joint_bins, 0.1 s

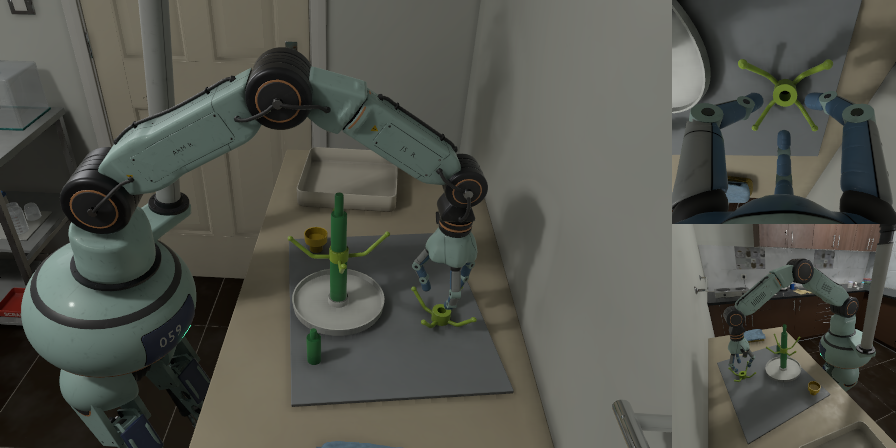R joints -26 46 72 -3 56 26, 538 274 88, -2 0 -100, 100 2 -2, 55, tips 0 -35 147, 31 18 146, -31 18 146. Torso joints 284. Base. Camera 725 -580 818, -37 74 -56, 89 45 0

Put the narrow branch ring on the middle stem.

128 128 129 128 126 129 99 128 128 128 128 128 128 128 128 128 128 128 128 128
